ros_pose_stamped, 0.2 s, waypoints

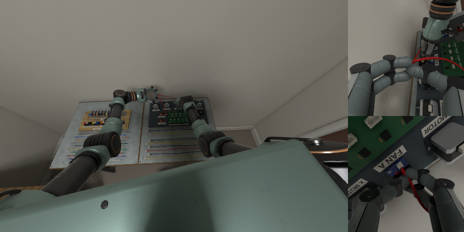R 661 -170 52, 56 6 -82, 52 75 41, 0, tips 0 -2 144, 12 7 147, -12 1 146. L 656 -23 217, 24 -91 -34, -80 1 -60, 0, tips 0 9 129, 12 0 131, -12 0 131. Base. Camera 118 -14 812, 50 -11 -86, -22 -98 0
right_pose: {position: {x: 0.6611, y: -0.1704, z: 0.0523}, orientation: {x: 0.330, y: 0.896, z: 0.133, w: 0.265}}
right_gripper: {position: 0.0000}
right_thumb: {thumb_x: 0.0000, thumb_y: -0.0018, thumb_z: 0.1439}
right_index: {index_x: 0.0115, index_y: 0.0072, index_z: 0.1472}
right_middle: {middle_x: -0.0115, middle_y: 0.0011, middle_z: 0.1459}
left_pose: {position: {x: 0.6561, y: -0.0226, z: 0.2170}, orientation: {x: 0.441, y: -0.691, z: 0.546, w: 0.173}}
left_gripper: {position: 0.0000}
left_thumb: {thumb_x: 0.0000, thumb_y: 0.0086, thumb_z: 0.1294}
left_index: {index_x: 0.0115, index_y: 0.0000, index_z: 0.1309}
left_middle: {middle_x: -0.0115, middle_y: -0.0002, middle_z: 0.1313}
base: {forward: 0.0000, left: 0.0000, turn_left: 0.000}

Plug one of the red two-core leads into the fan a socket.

right_pose: {position: {x: 0.6559, y: -0.1730, z: 0.0404}, orientation: {x: 0.331, y: 0.898, z: 0.128, w: 0.259}}
right_thumb: {thumb_x: 0.0000, thumb_y: 0.0162, thumb_z: 0.1327}
right_index: {index_x: 0.0115, index_y: -0.0131, index_z: 0.1381}
right_middle: {middle_x: -0.0115, middle_y: -0.0146, middle_z: 0.1373}
left_pose: {position: {x: 0.6572, y: -0.0221, z: 0.2170}, orientation: {x: 0.441, y: -0.691, z: 0.546, w: 0.173}}
left_thumb: {thumb_x: 0.0000, thumb_y: -0.0058, thumb_z: 0.1188}
left_index: {index_x: 0.0115, index_y: 0.0125, index_z: 0.1213}
left_middle: {middle_x: -0.0115, middle_y: 0.0126, middle_z: 0.1218}
base: {forward: -0.0001, left: 0.0000, turn_left: 0.000}
